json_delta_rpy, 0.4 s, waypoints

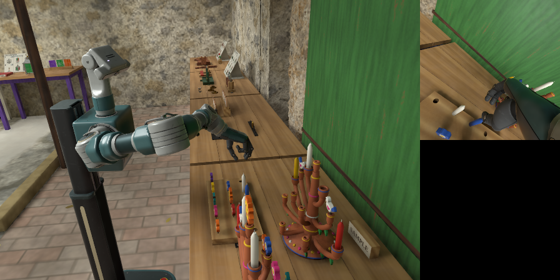R 553 15 210, 13 -5 -99, 98 14 13, 22, tips 15 28 124, 24 66 125, 6 66 125, -10 40 66, -22 39 59. Base. Camera 525 -1064 759, -8 91 -40, 100 6 -6

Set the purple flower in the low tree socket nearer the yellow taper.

{"arm": {"position": {"x": -123.4, "y": 76.4, "z": -75.8}, "rotation": {"roll": 15.7, "pitch": -1.0, "yaw": 0.8}, "thumb": {"thumb_x": 0.4, "thumb_y": -0.2, "thumb_z": 0.0}, "index": {"index_x": 0.0, "index_y": 0.1, "index_z": 0.0}, "ring": {"ring_x": 0.0, "ring_y": 0.0, "ring_z": -0.2}, "little": {"little_x": 0.2, "little_y": 0.0, "little_z": 0.1}}}
